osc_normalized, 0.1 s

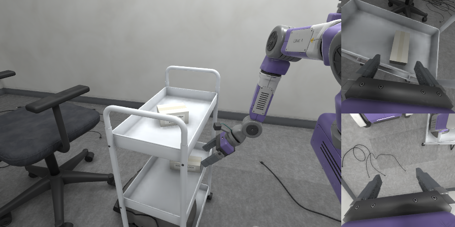R 477 68 820, 0 0 -100, 0 100 0, 94. L 328 464 416, -6 71 -70, 100 8 0, 94. Camera -383 400 977, 85 25 -46, 28 -96 -2

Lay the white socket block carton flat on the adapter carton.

[0.000, 0.000, 0.000, 0.000, 0.000, 0.000, -1.00, 0.003, 0.004, -0.002, 0.000, 0.000, 0.000, -1.00]
